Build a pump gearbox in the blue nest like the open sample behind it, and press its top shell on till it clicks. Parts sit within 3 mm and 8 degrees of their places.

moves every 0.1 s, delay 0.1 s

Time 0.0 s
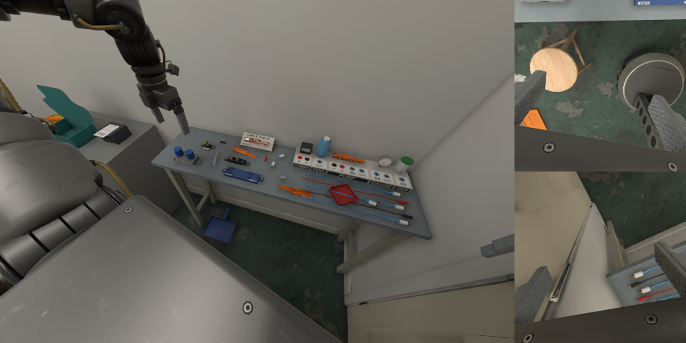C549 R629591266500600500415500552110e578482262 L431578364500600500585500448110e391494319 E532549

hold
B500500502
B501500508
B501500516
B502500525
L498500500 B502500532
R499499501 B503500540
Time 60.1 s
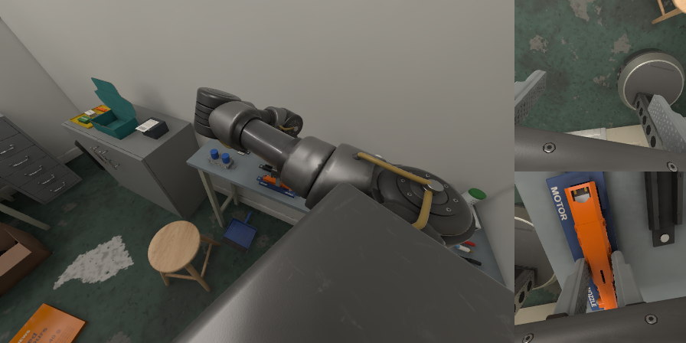C549 R523648362500600500543500590025e476550338 L349577202500600500575500566110e380494149 E459549

R500501500
R500501500
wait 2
R500502500
R500503500
R500505500
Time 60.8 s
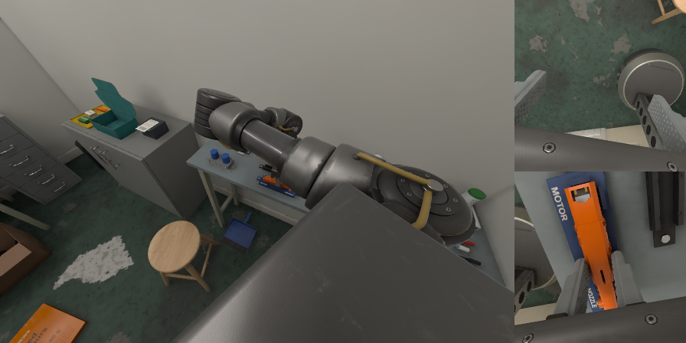C549 R523648362500600500543500590025e476551338 L349578202500600500575500566110e380494150 E459549

R500507500
R500509500
R500511500
R500513500
R500514500
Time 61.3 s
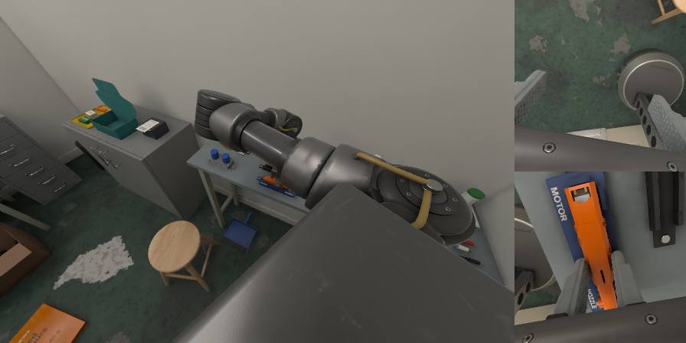C549 R523649363500600501543499590025e476552339 L349578202500600500575500566110e380494150 E459549

R500515500
R500516500
R500516500
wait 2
R500513500
R500510500
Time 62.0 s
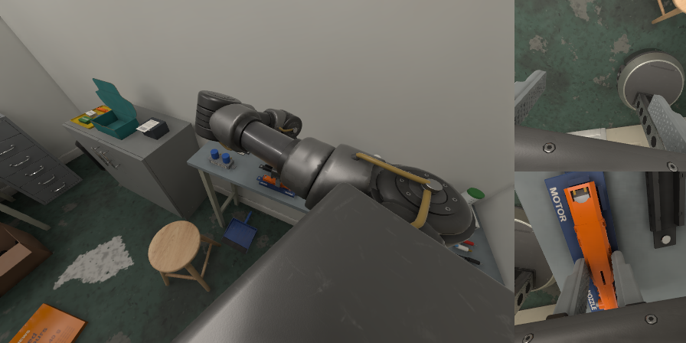C549 R523649364500600501543499590025e476552339 L349578202500600500575500566110e380494151 E459549

R500507500
R500503500
R500501500
R500499500
R500498500
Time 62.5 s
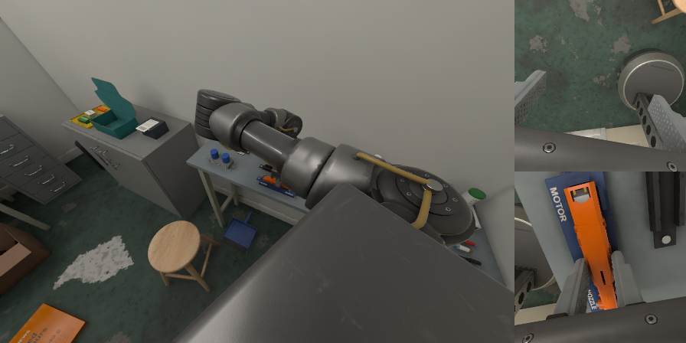C549 R523649362500600500543500590025e476551338 L349577202500600500575500566110e380494150 E459549

R500497500
hold
hold
R500500500
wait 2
R500501500
R500502500
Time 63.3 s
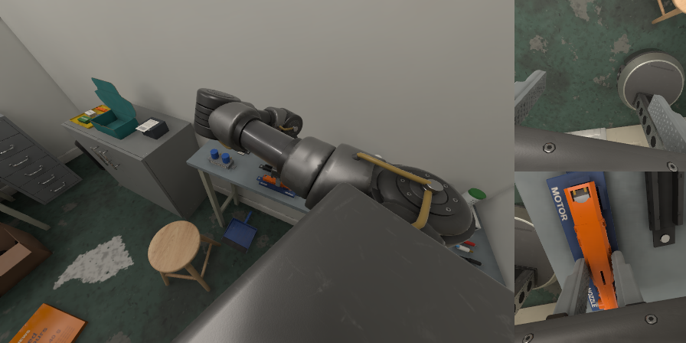C549 R523648362500600500543500590025e476551338 L349577202500600500575500566110e380494150 E459549

R500502500
R500502500
hold
R500501500500500500512
hold
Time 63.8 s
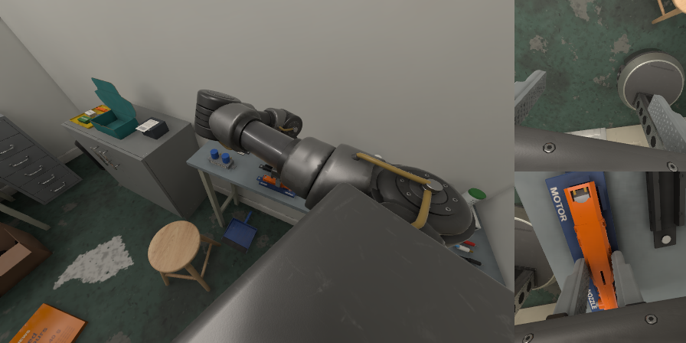C549 R523649362500600500543500590025e476552338 L349578202500600500575500566110e380494149 E459549

hold
hold
R500499500
R500493500
R500485500
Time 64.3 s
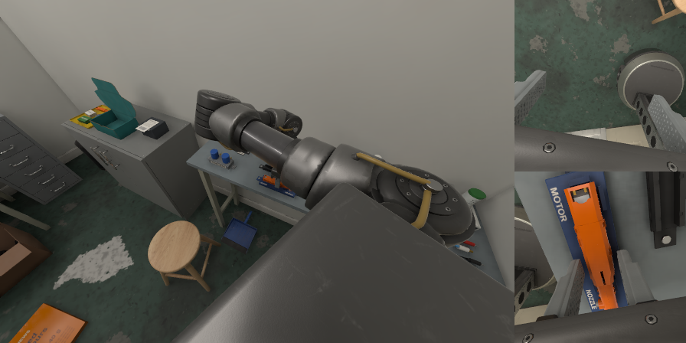C549 R523649362500600500543500590037e476552338 L349578202500600500575500566110e380494150 E459549

R500477499e499478499
R500471498500500500533
R500467495
R500465493e499464494
R500468491e501460494
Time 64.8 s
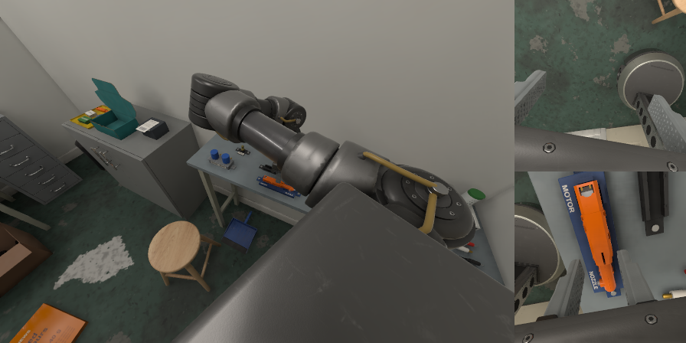C549 R523638361500600500543500590042e475542337 L349578202500600500575500566110e380494149 E459549

R500474491e503468495
R501485494e501482496
hold
R500500501
hold
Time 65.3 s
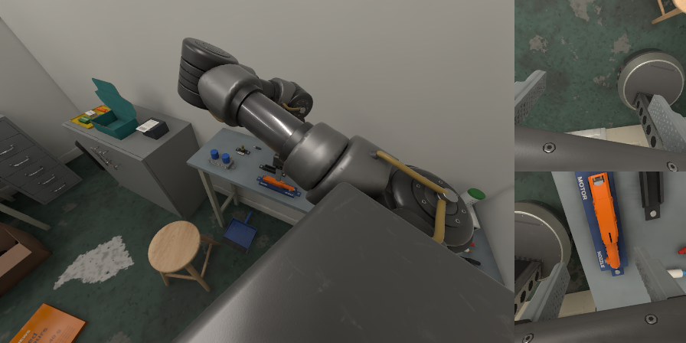C549 R523627358500600500543500590070e475529335 L349578202500600500575500566110e380494150 E459549

hold
hold
hold
hold
hold
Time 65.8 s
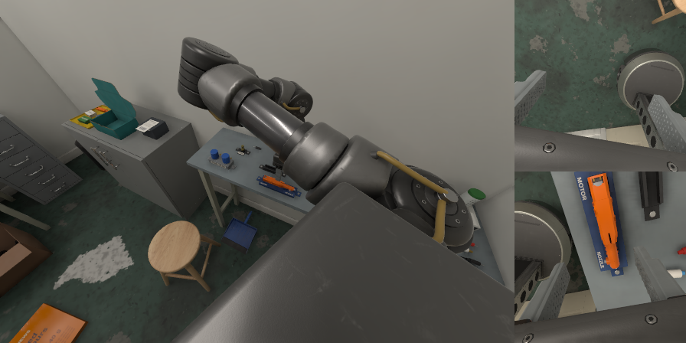C549 R523627358500600500543500590070e475529335 L349578202500600500575500566110e380494150 E459549

hold
hold
hold
hold
hold
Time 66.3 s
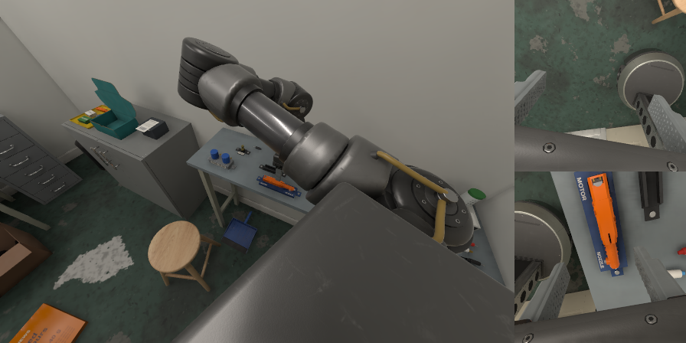C549 R523627358500600500543500590070e476529334 L349578202500600500575500566110e380494149 E459549

done
